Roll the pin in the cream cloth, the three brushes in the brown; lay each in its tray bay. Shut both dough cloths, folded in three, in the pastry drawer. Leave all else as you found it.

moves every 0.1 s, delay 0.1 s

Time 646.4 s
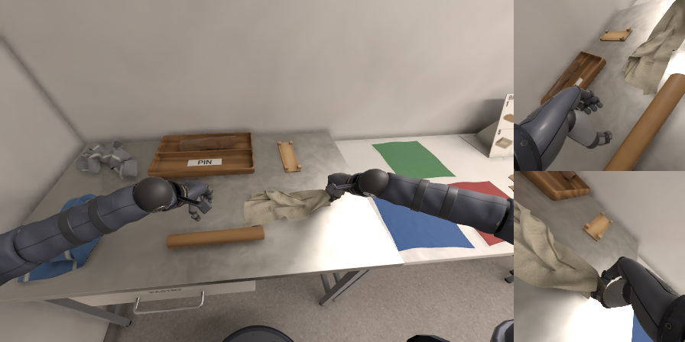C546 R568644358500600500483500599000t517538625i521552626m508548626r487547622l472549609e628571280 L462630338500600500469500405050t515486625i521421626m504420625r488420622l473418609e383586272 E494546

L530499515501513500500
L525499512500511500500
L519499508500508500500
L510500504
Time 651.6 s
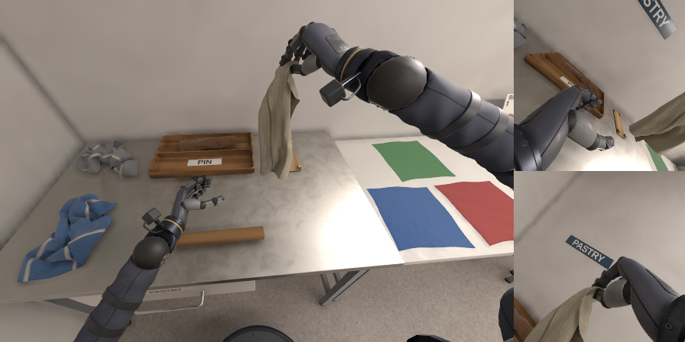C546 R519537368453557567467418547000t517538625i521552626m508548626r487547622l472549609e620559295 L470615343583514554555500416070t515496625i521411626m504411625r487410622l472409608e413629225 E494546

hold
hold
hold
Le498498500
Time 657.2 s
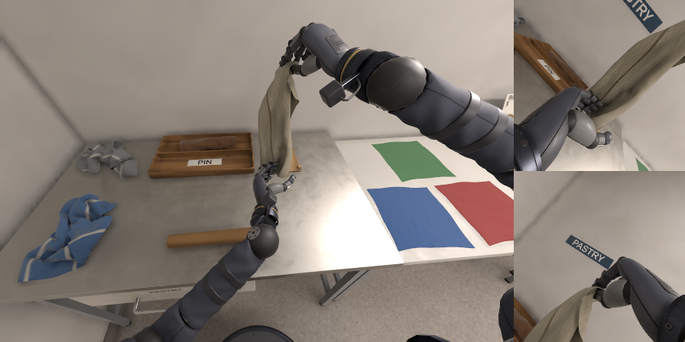C546 R519537368453557567467418547000t517538625i521552626m508548626r487547622l472549609e619559295 L521606352570509571571500430050t515486625i521421626m504421625r488420622l473419609e449632253 E494546

Lt500496500i500506500m500505500r500505500l500505500
Lt500496500i500506500m500505500r500505500l500505500
Lt500496500i500506500m500505500r500505500l500505500
Lt500495500i500506500m500505500r500506500l500505500
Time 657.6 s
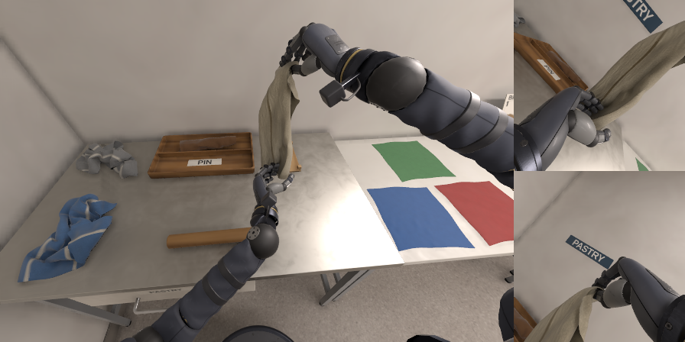C546 R519537368453557567467418547000t517538625i521552626m508548626r487547622l472549609e619559295 L521606352570509571571500430038t515481625i521428626m504427625r488426622l472425609e449632253 E494546

Lt500495500i500506500m500505500r500506500l500505500
Lt500495500i500506500m500505500r500506500l500505500
Lt500495500i500506500m500505500r500506500l500505500
Lt500495500i500506500m500505500r500506500l500505500
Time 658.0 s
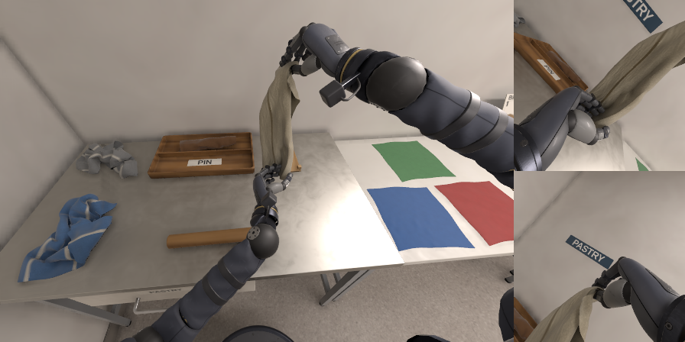C546 R519537368453557567467418547000t517538625i521552626m508548626r487547622l472549609e619559295 L521606352570509571571500430026t515475625i521435626m504433625r488433622l472431609e449632253 E494546

Lt500494500i500506500m500505500r500506500l500505500
Lt500494500i500506500m500505500r500506500l500505500
Lt500495500i500507500m500505500r500506500l500505500
Lt500494499i500507499m500505500r500506500l500505500
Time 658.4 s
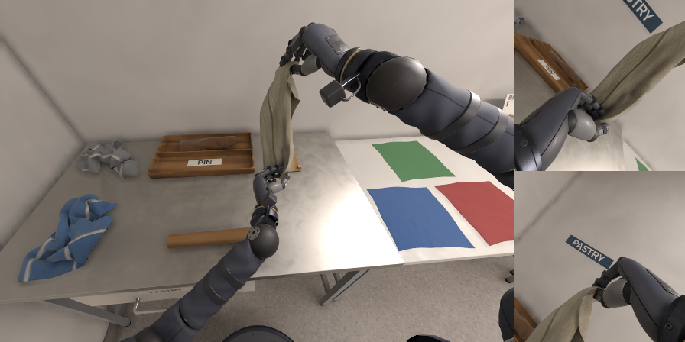C546 R519537368453557567467418547000t517538625i521552626m508548626r487547622l472549609e619559295 L521606352570509571571500430013t515469625i521442626m504440625r488441622l472438609e449632253 E494546

Lt500494499i500507499m500505500r500506500l500505500
Lt500495500i500506499m500505500r500506500l500506500
Li500505499m500505500r500506499l501506500
Lt500496500m500505500r500506499l501506500
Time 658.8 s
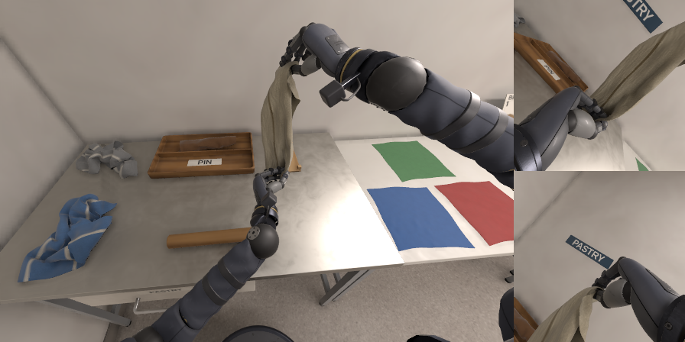C546 R519537368453557567467418547000t517538625i521552626m508548626r487547622l472549609e619559295 L521606352570509571571500430001t515463625i521449626m504446625r488448622l472444609e449632253 E494546

Lt500494500m500505500l500506500
Lt500493500m500505500
Lt500493498i499502499m500501499
Lt501482493i498509496m500505497
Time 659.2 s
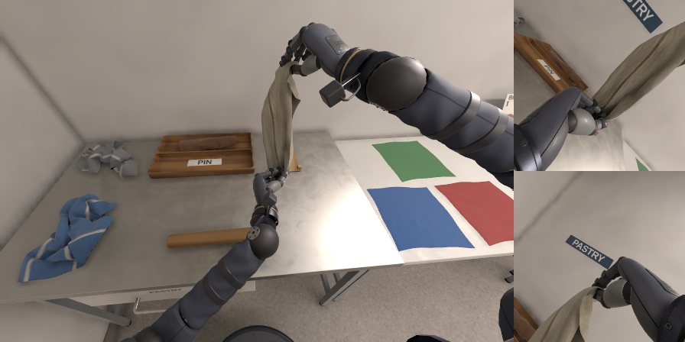C546 R519537368453557567467418547000t517538625i521552626m508548626r487547622l472549609e619559295 L521606352570509571571500430000t515462626i522449626m504450626r488453621l472451609e449632253 E494546

Lt503472487i498516493m501508495
Lt504467484i498519492m501510495
hold
hold
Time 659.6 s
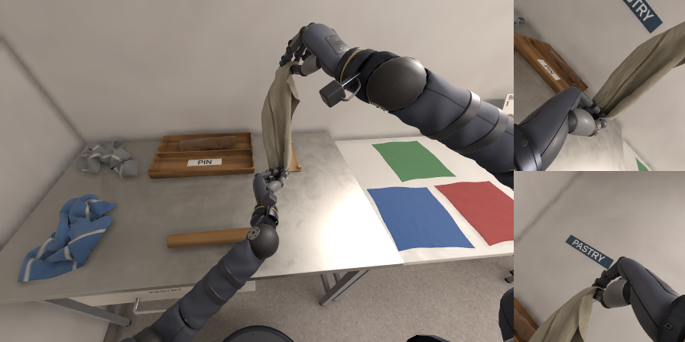C546 R519537368453557567467418547000t517538625i521552626m508548626r487547622l472549609e619559295 L521606352570509571571500430000t514461625i521449626m504451625r488453621l472451609e449632253 E494546

hold
hold
hold
hold
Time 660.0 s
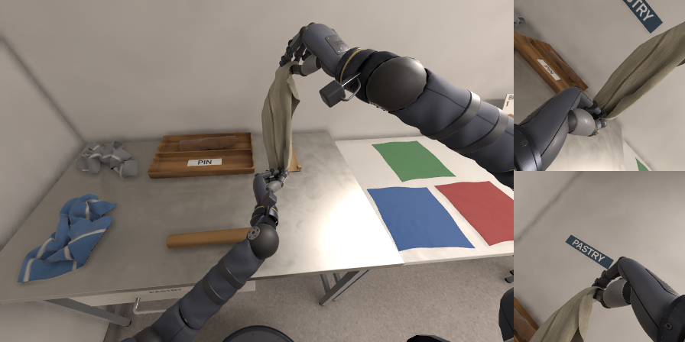C546 R519537368453557567467418547000t517538625i521552626m508548626r487547622l472549609e619559295 L521606352570509571571500430000t514461625i522450626m504451625r488453621l472451609e449632253 E494546

hold
hold
hold
R502500500500500499500 L491497501501500503500
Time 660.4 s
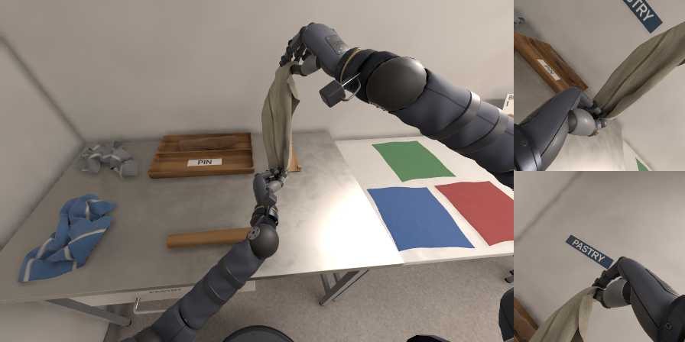C546 R519537368453557567467418547000t517538625i521551626m508548626r487547622l472549609e619559295 L521606352570509571571500430000t514461625i522450626m504451625r488453621l472451609e449632253 E494546

R504501500 L482492502501501506500
R505501500499500499500 L473488503502502509500e470496511
R505502500 L467485504503503511500e461493514
R506503501498499499500 L465483505503503512500e459490515
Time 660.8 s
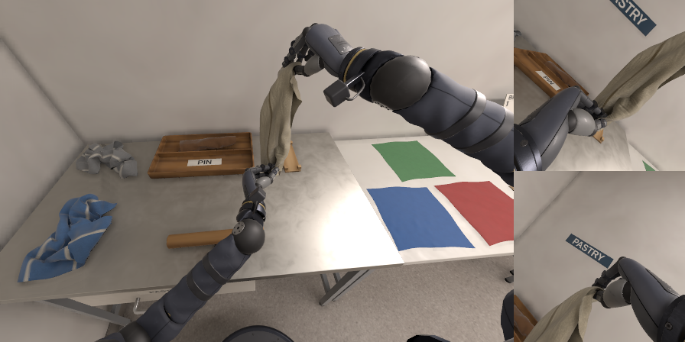C546 R521538368454558567466419548000t517538625i521552626m508548626r487547622l472549609e620558294 L512602353570515570569510428000t514461625i522450626m504451625r488453621l472451609e441632255 E494546

R506504501 L467482504503503513500e460487515
R506503500499500499500 L469481504503503513500e461484514
R504503500498500498500 L471481504502503513500e462481514
R503502500 L473481504502503514500e463479514
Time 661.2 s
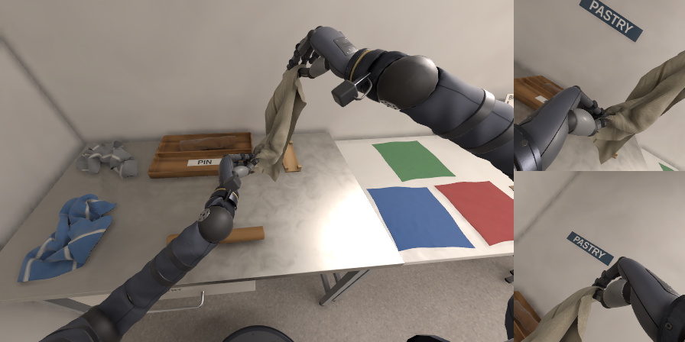C546 R523539368454561565465421549000t517538625i521551626m508548626r487547622l472549609e622557292 L498595355569526567562525426000t514461625i522450626m504451625r488453621l472451609e423626262 E494546

R502502500499501499500 L474481504503503514500e465477513
R501504500498501499500 L475480503503503513500e466475512
R501504500 L476479503503503514500e467473511
R501503500499501499500 L478479504503503514500e469471511
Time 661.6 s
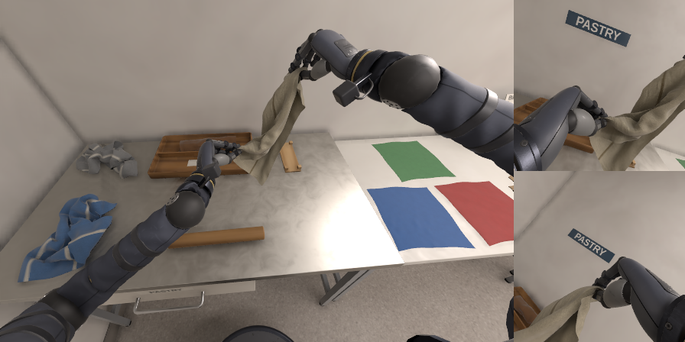C546 R524541368456563564464422552000t517538625i521552626m508548626r487547622l472549609e623556291 L486587357566538565552541425000t514461625i522450626m504451625r488453621l472451609e408616267 E494546

R501504500499501499500 L479479503503503514500
R501504500499501499500 L480479503503503514500
R501504500498501499500 L481478503503503514500
R500504500498501499500 L482477503503503514500
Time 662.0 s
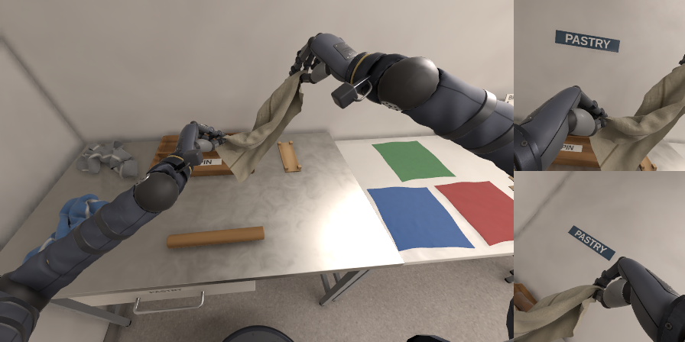C546 R525543368457565563463424553000t517538625i521552626m508548626r487547622l472549609e623557291 L477578358559548565538554425000t514460625i522450626m504450625r488453621l472451609e395603271 E494546

R500504500 L482477503503504514500t505468485
R500504500499501499500 L483477503503503514500
R500503500499501499500 L485476503503503514500e482466503
R500503499499501499500 L487475503503503514500e483466502
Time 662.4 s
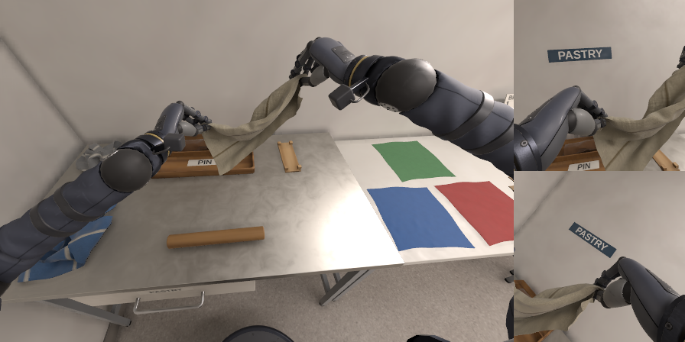C546 R525545368459567562463426556000t517538625i521552626m508548626r487547622l472549609e623557292 L469568360551557564521564426000t513460625i522450626m504450626r488453621l472451609e385589273 E494546

R500504499499501499500 L486475503503503514500
R499505500498501499500 L487475502503503514500
R499505500498502499500 L488475502503503514500
R499504500 L489474502503503514500
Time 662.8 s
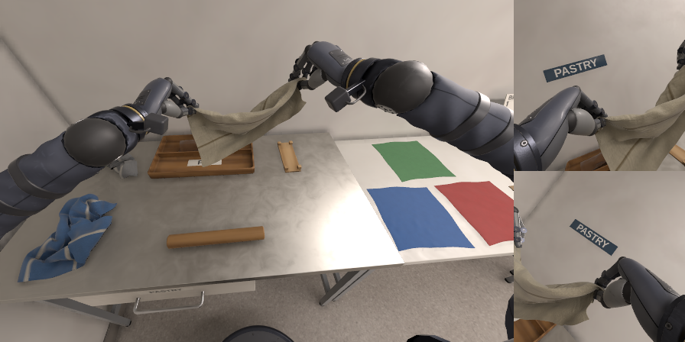C546 R525547368461569561463427558000t517538625i521552626m508548626r487547622l472549609e622557292 L463557361541564565503570429000t513459624i522450626m504450626r488453621l472451609e379575274 E494546

R498504500499501499500 L489473502502503513500
R498504500499501499500 L491472502502504513500
R498504500499502500500 L492473502503503514500
R498504500 L494478501503502511500
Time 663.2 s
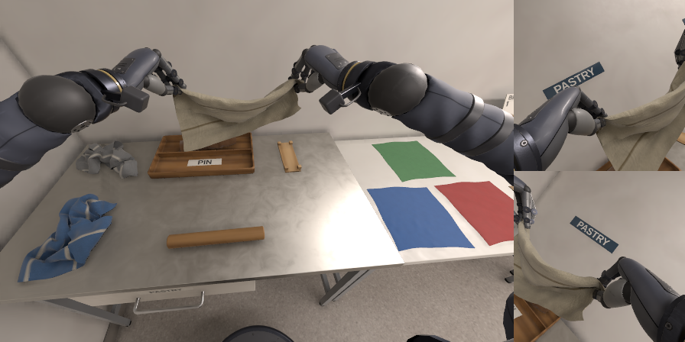C546 R524549368463570561463429560000t517538625i521552626m508548626r487547622l472549609e622557293 L458545362530569566485571432000t513459624i522450626m504449626r488453621l472451609e377564274 E494546

R499502499499501499500 L496484501502502508500
R500501499 L497492501
R500500500500500500500 L499497500
hold
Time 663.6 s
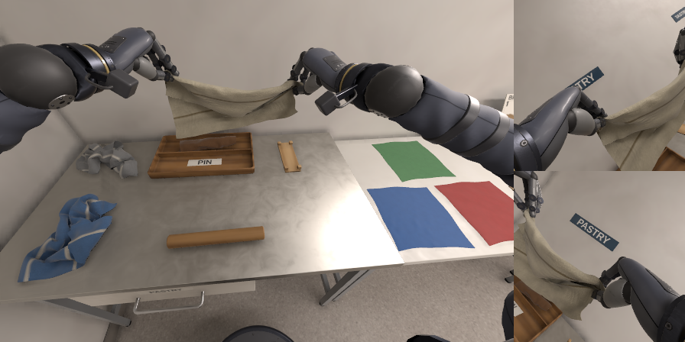C546 R524550368465571561464430561000t517538625i521552626m508548626r487547622l472549609e621557294 L456540362524570567476571434000t513459624i522450626m504449626r488453621l472451609e376558274 E494546

hold
hold
hold
hold
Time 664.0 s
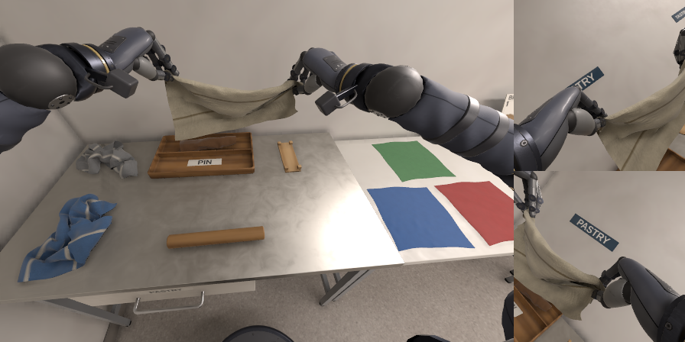C546 R524550368464571561464429561000t517538625i521552626m508548626r487547622l472549609e621558294 L456540362524570567477571434000t513459624i522450626m504449626r488453621l472451609e376558274 E494546

hold
hold
hold
hold
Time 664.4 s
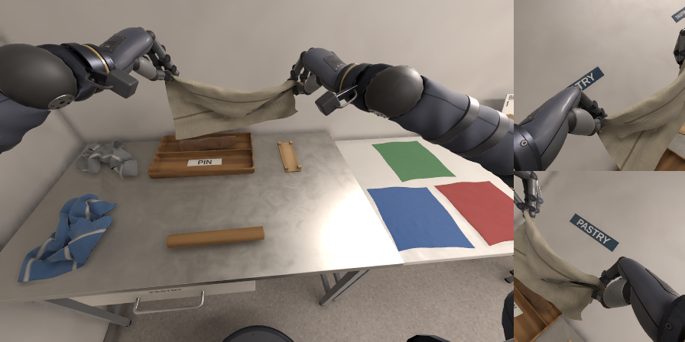C546 R524550368464571561464429561000t517538625i521552626m508548626r487547622l472549609e621558294 L456540362525570567477571434000t513459624i522450626m504449626r488453621l472451609e376558274 E494546

hold
hold
hold
hold
hold
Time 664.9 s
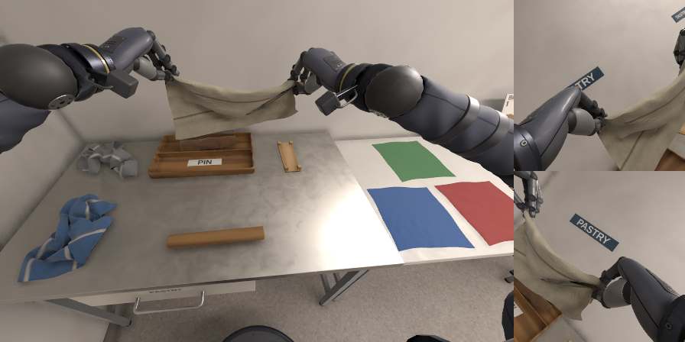C546 R524550368464571561464429561000t517538625i521552626m508548626r487547622l472549609e621558294 L456540362525570567477571434000t513459624i522450626m504449626r488453621l472451609e376558274 E494546

Ri498484493
Rt501525488i498486494m497495496r500504501l499504501
Rt499502497i499507500m496511500r499517502l497517503
Rt498477500i500528501m497530500r499535502l499531501
Rt499470501i501527500m499531502r500531499l501529499
Rt499471501i500525499m500520500r501520498l502517498
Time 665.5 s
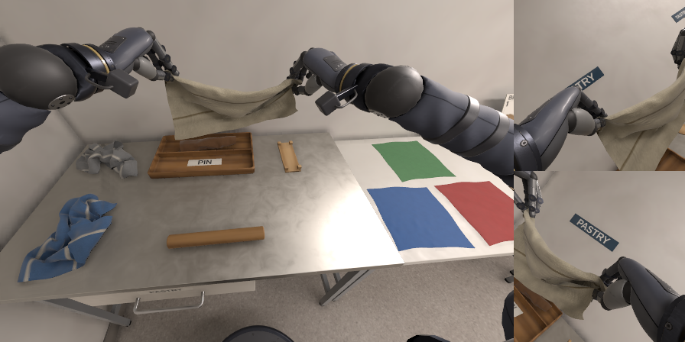C546 R524550368464571561464429561008t516536623i521560626m504559626r486564624l469565612e621558294 L456540362525570567477571434000t513459624i522450626m504449626r488453621l472451609e376558274 E494546

Rt500487499m500512498r501508498l502510498
Ri500505499m500506499r501503499
hold
hold
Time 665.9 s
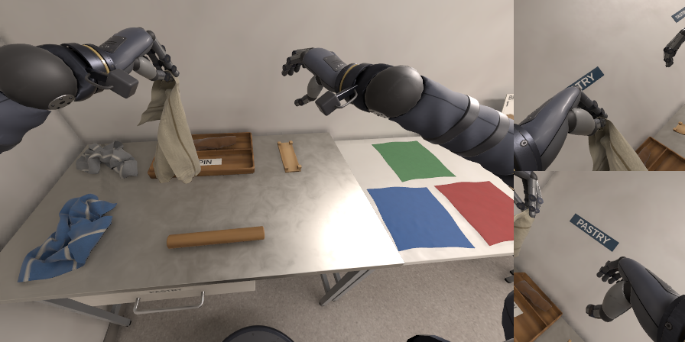C546 R524550368464571561464429561059t515509624i521584626m504583625r487585622l472586610e621558294 L456540362524570567477571434000t513459624i522450626m504449626r488453621l472451609e376558274 E494546

hold
hold
hold
hold
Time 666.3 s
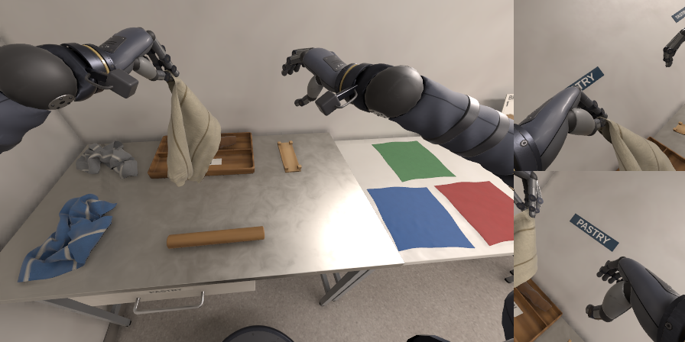C546 R524550368464571561464429561060t515509624i521584625m504584626r488585622l472586609e621558294 L456540362525570567477571434000t513459624i522450626m504449626r488453621l472451609e376558274 E494546

R501500499
R507500498499500503500 L500499500
R514500497497501506500 L500497499500500501500
R521500496495502509500 L501495499
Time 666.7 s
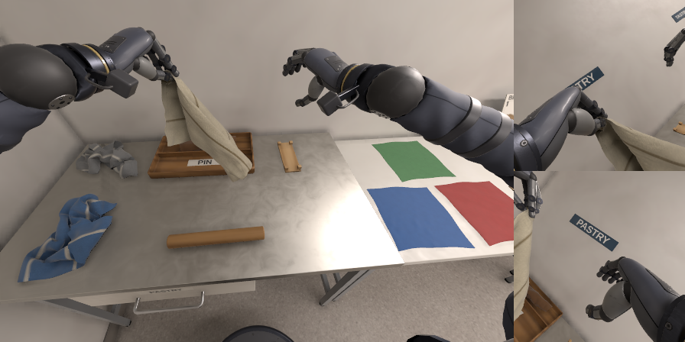C546 R525550368463571561465429561060t515509624i521584625m504584626r488585622l472586609e622558293 L456540362525570567477571434000t513459624i522450626m504449626r488453621l472451609e377558274 E494546

R525500494494502512500 L501494499
R519501493493502513500 L501494499
R510503493493502513500 L501494500e499495500
R503508494493502513500 L500493501501501500500
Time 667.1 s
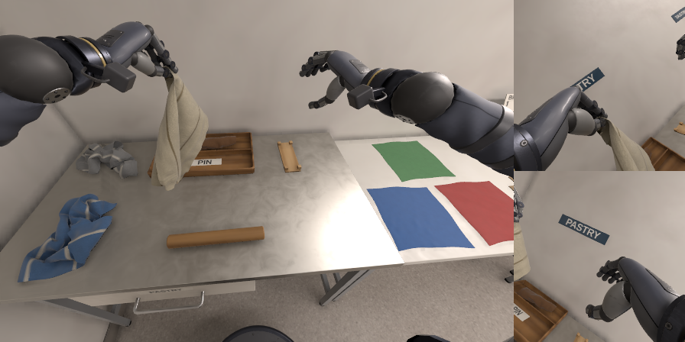C546 R533550366453569556479430569060t515509624i521584625m504584626r488585622l472586609e628559284 L456537362524571567476571434000t513459624i522450626m504449626r488453621l472451609e377557275 E494546

R500512494493502513500e506504490 L500493501
R500516494493502513500 L502493500501501499500
R501521493493502513500 L504492499501501499500
R500525493493502513500 L505491500501501500500
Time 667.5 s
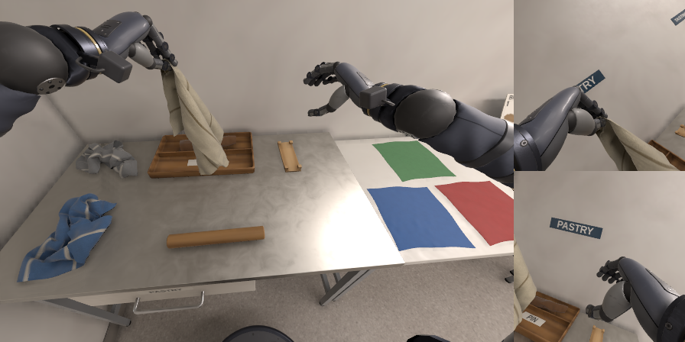C546 R534554362442564550495435576060t515509624i521584625m504584626r488585622l472586609e631561279 L457534362525570567475572435000t513459624i522450626m504449626r488453621l472451609e377554276 E494546

R500526493493502513500 L505491500501501500500
R499528494493502513500 L504492500501501500500
R499528494493502513500 L504493500502501499500
R498528494493502513500 L504492501502502499500
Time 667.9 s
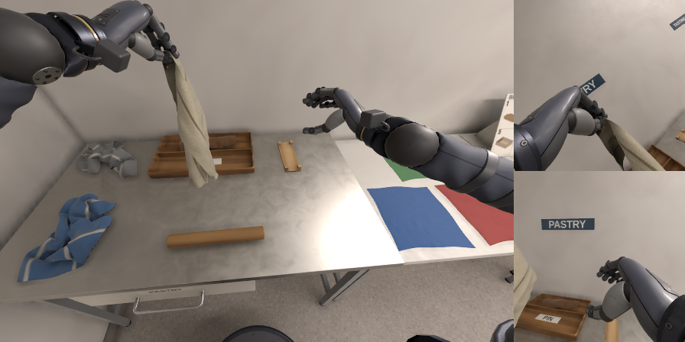C546 R534566359431556546510445583060t515509624i521584625m504584626r488585622l472586609e632567275 L459530362526569568475573436000t513459624i522450626m504449626r488453621l472451609e378553277 E494546

R498528493493502513500 L505492500
R498526493493502513500 L505492500501501500500
R498524494493502513500 L505493500502501499500
R496524493493502513500 L505493500
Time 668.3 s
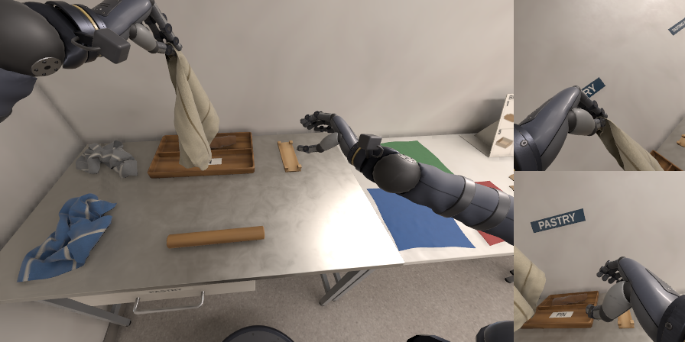C546 R533577356422546543522457587060t515509624i521584625m504584626r488585622l472586609e632575271 L461527363528567569474574438000t513459624i522450626m504449626r488453621l472451609e380552279 E494546

R495525493492502513500e495519493 L506493500501501499500
R494525493493503513500e494521493 L506493500502501499500
R493525493493503513500e492525492 L506494500
R492525493493502513500e490528490 L506494500502501500500
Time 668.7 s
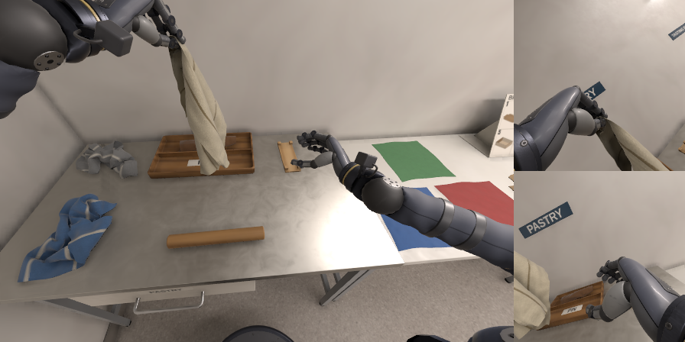C546 R530588353416534541533472590060t515509624i521584625m504584626r488585622l472586609e629584268 L464524363530565570474576441000t513459624i522450626m504449626r488453621l472451609e381552281 E494546

R491525493493502512500 L506494501502501499500
R490526492493502512500 L507494501502501499500
R490525492493502513500e482535483 L507494500
R492520494494502511500e482533481 L506495500501501500500
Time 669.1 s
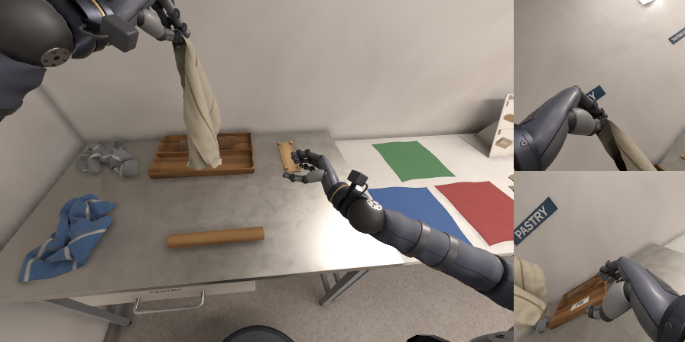C546 R526599350411522541540489591060t515509624i521584625m504584626r488585622l472586609e624597263 L467522363532563571474578443000t513459624i522450625m504449626r488453621l472451609e383552283 E494546

R494514496496501507500e484525484 L504497500
R496508497 L502498500501500499500
R499503499
L500500500500500500500
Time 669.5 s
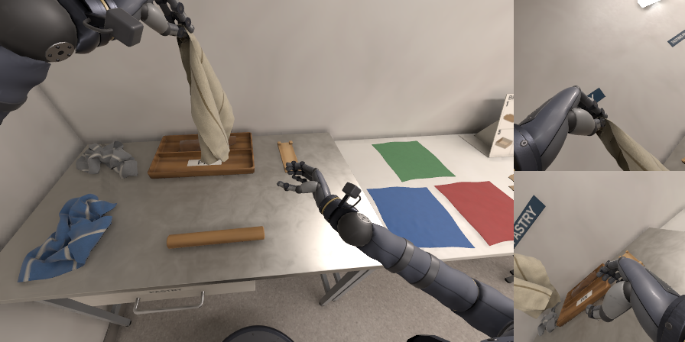C546 R523605348410514541542500591060t515509624i521584625m504584626r488585622l472586609e618608256 L468520363533562572474579444000t513459624i522450625m504449626r488453621l472451609e384551284 E494546

hold
hold
R500500500500500501500
hold
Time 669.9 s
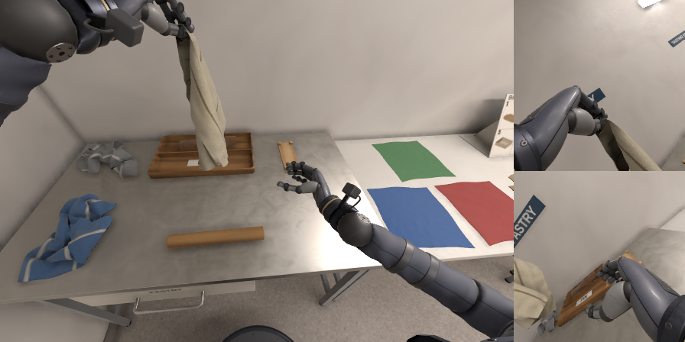C546 R523605348410514541542499591060t515509624i521584625m504584626r488585622l472586609e618608256 L468520363533562572474579444000t513459624i522450625m504449626r488453621l472451609e384551284 E494546

hold
hold
hold
hold
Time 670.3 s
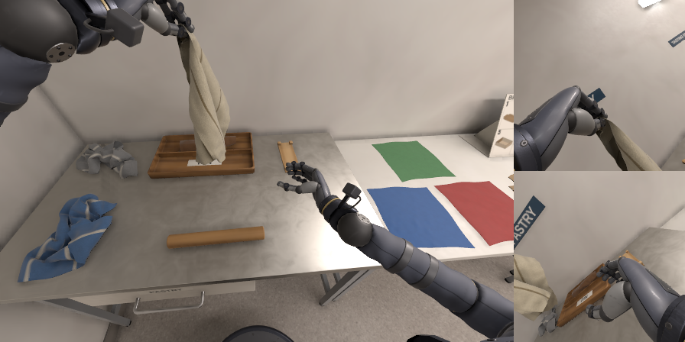C546 R523605348410514541542500591060t515509624i521584625m504584626r488585622l472586609e618608256 L468520363533562572474579444000t513459624i522450625m504449626r488453621l472451609e384551284 E494546

hold
hold
hold
hold
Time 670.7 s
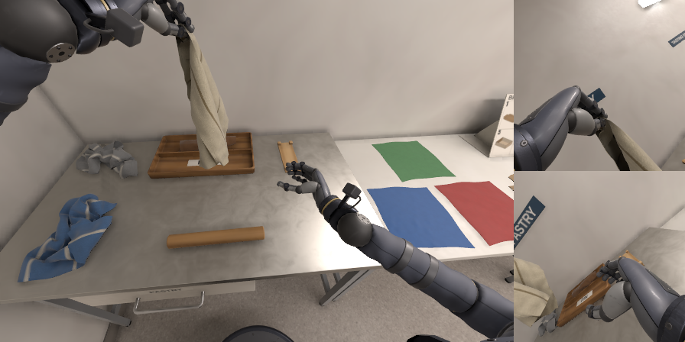C546 R523605348410514541542500591060t515509624i521584625m504584626r488585622l472586609e618608256 L468520363533562572474579444000t513459624i522450625m504449626r488453621l472451609e384551284 E494546

hold
R495500503500498500500
R490500508500495501500
R485500513500492503500
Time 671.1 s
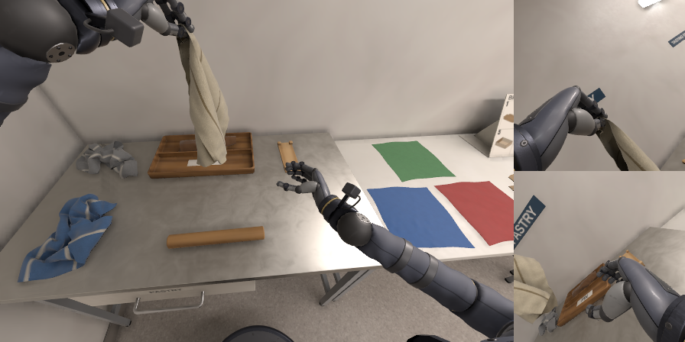C546 R523605349409514540540500591060t515509624i521584625m504584626r488585622l472586609e617608257 L468520363533562572474579444000t513459624i522450625m504449626r488453621l472451609e384551285 E494546

R481501517501490503500
R479500518501489503500 L500500500
R479500517501489503500
R479500517501489503500
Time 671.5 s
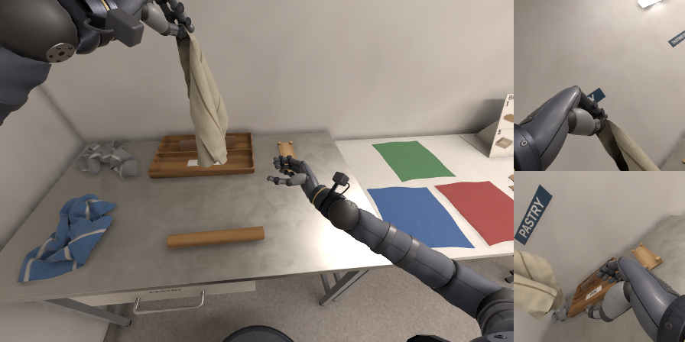C546 R514605355404509527527500596060t515509624i521584625m504584626r488585622l472586609e614608267 L468520363533562572474579444000t513459624i522450625m504449626r488453621l472451609e384551284 E494546

R479500518500489504500
R479500518500489504500
R479500517501489503500
R483500514501491502500
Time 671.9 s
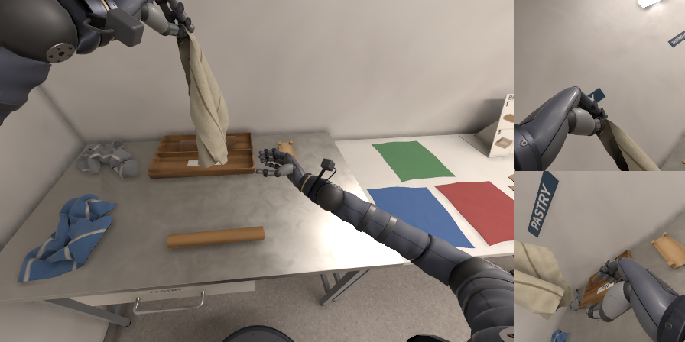C546 R505605362401503510510501600060t515509624i521584625m504584626r488585622l472586609e608606280 L468520363533562572474579444000t513459624i522450625m504449626r488453621l472451609e384551284 E494546

R488500510500494501500
hold
R499500500500499500500
hold
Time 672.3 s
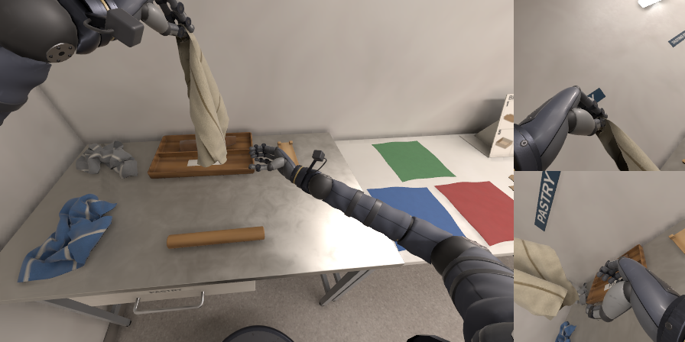C546 R499605366400501500500500600060t515509624i521584625m504584626r488585622l472586609e605603287 L468520363533562572474579444000t513459624i522450625m504449626r488453621l472451609e384551284 E494546

hold
hold
hold
hold
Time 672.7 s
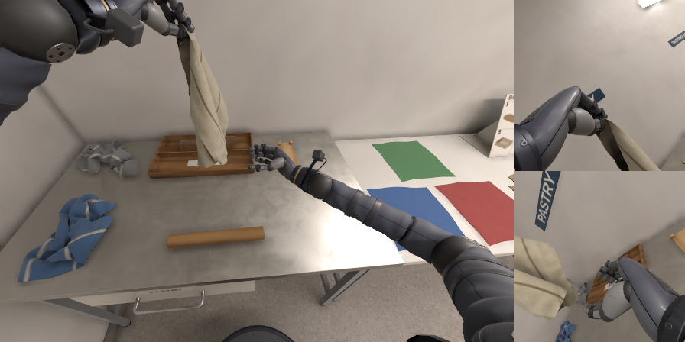C546 R499605366400500500500500600060t515509624i521584625m504584626r488585622l472586609e605603288 L468520363533562572474579444000t513459624i522450625m504449626r488453621l472451609e384551284 E494546

hold
hold
hold
hold
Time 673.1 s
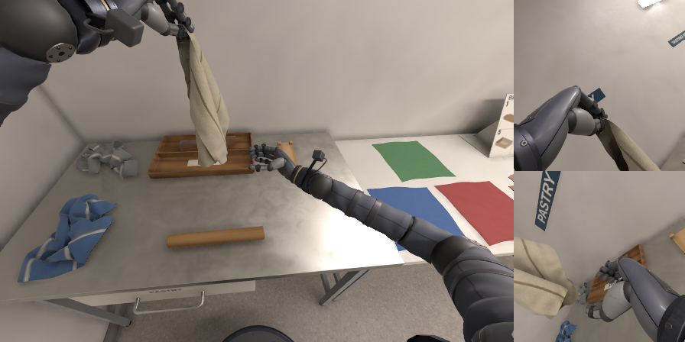C546 R499605366400501500500500600060t515509624i521584625m504584626r488585622l472586609e605603288 L468520363533562572474579444000t513459624i522450625m504449626r488453621l472451609e384551284 E494546

hold
hold
hold
hold
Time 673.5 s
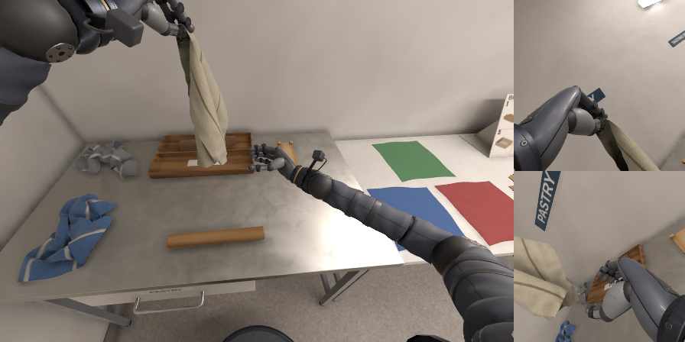C546 R499605366400501500500500600060t515509624i521584625m504584626r488585622l472586609e605603288 L468520363533562572474579444000t513459624i522450625m504449626r488453621l472451609e384551284 E494546

hold
hold
hold
hold
hold
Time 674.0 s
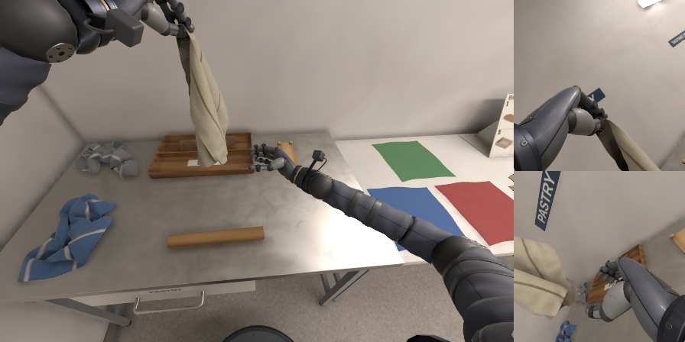C546 R499605366400501500500500600060t515509624i521584625m504584626r488585622l472586609e605603288 L468520363533562572474579444000t513459624i522450625m504449626r488453621l472451609e384551284 E494546

hold
hold
hold
R496499502500497501500t500505501i500497500m500496500r500497500l500497500
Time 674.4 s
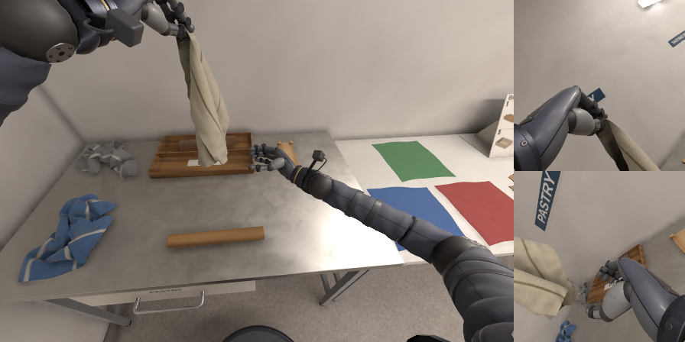C546 R499605366400501500500500600060t515509624i521584625m504584626r488585622l472586609e605603288 L468520363533562572474579444000t513459624i522450625m504449626r488453621l472451609e384551284 E494546

R491498503500494502500t500507501i500495500m500495500r500495500l500495500
R487498504499491503500t500506500i500495500m500495500r500495500
R484498504499489503500t500504500i500495500m500496500r500495500l500496500
R482497504500487503500t500506499i500496500m500497499
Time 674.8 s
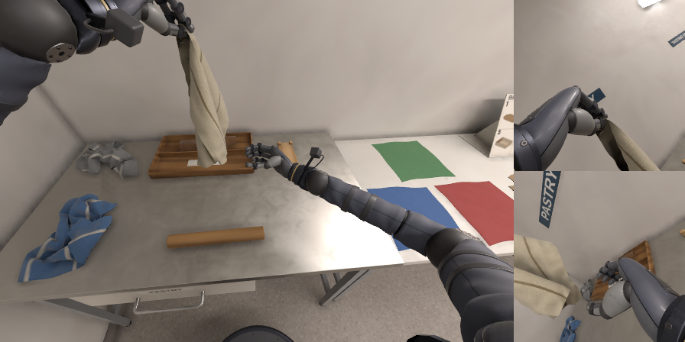C546 R496605367400497491491500600050t515515625i521580625m504580626r488581622l472582609e602600292 L468520363533562572474579444000t513459624i522450625m504449626r488453621l472451609e384551284 E494546

R481498503499487503500t500501500i500498500m500498500
R481498501499489503500t500507499i500496499m500497499e480497515
R482498499500492503500t500498500i499500500m500500501
R482498498500496501500i500501500m500501500
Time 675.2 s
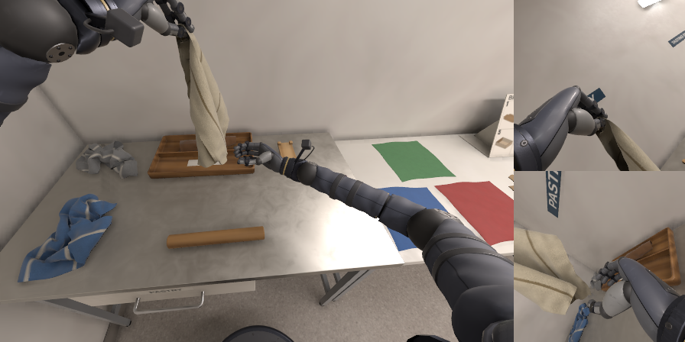C546 R488603368404492473473500596042t515519624i521576625m504576625r488578622l472580609e594597300 L468520363533562572474579444000t513459624i522450625m504449626r488453621l472451609e384551284 E494546

R482498497500499500500m500501500
R482498494
R482499493
R485499494
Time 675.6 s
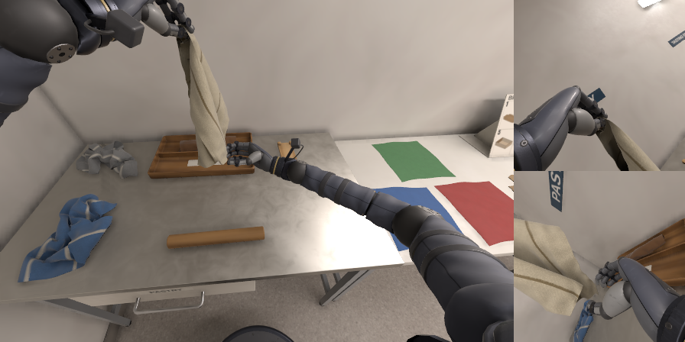C546 R480603366405491469469500595045t515517624i521577625m504577625r488578622l472580609e589598303 L468520363533562572474579444000t513459624i522450625m504449626r488453621l472451609e384551284 E494546

R490499495
R495499497
hold
R500500500
